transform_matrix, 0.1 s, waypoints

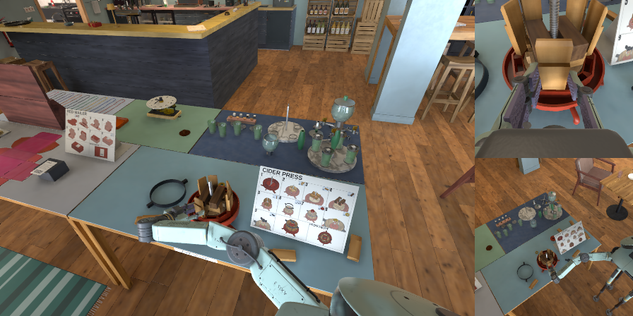R 619 595 122, 84 -27 -47, -31 -95 0, 41. Base. Camera 21 177 952, 74 27 -62, 31 -95 -4
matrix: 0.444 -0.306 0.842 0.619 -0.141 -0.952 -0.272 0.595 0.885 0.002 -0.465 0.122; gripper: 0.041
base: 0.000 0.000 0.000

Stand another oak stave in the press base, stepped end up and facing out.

matrix: 0.450 -0.310 0.837 0.620 -0.143 -0.951 -0.275 0.595 0.881 0.004 -0.473 0.121; gripper: 0.052
